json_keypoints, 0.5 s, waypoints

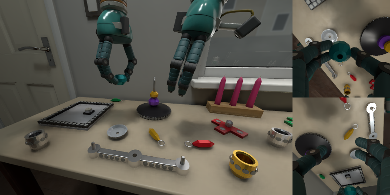R 432 -21 151, 5 19 -98, -96 28 1, 47, tips 0 -33 145, 12 31 146, -12 31 146. L 462 140 158, 0 0 -100, 86 -51 0, 29, tips 0 23 145, 12 -22 146, -12 -24 147. Base. Head 10 20. Camera 189 16 202, 93 16 -34, 17 -98 0
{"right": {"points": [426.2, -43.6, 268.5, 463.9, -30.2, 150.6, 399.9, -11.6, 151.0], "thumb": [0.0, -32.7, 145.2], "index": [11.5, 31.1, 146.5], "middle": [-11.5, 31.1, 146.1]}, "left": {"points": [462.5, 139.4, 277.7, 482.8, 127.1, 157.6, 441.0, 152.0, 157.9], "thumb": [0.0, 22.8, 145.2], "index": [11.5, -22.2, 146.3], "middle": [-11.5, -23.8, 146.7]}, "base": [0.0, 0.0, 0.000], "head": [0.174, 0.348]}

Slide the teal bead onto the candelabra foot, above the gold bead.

{"right": {"points": [426.1, -43.7, 268.6, 463.8, -30.2, 150.7, 399.8, -11.7, 151.1], "thumb": [0.0, -32.5, 145.7], "index": [11.5, 30.8, 146.5], "middle": [-11.5, 31.2, 146.0]}, "left": {"points": [542.1, 67.9, 318.6, 556.5, 59.3, 198.6, 527.4, 76.8, 198.6], "thumb": [0.0, 10.3, 141.2], "index": [11.5, -12.1, 143.4], "middle": [-11.5, -13.3, 143.7]}}
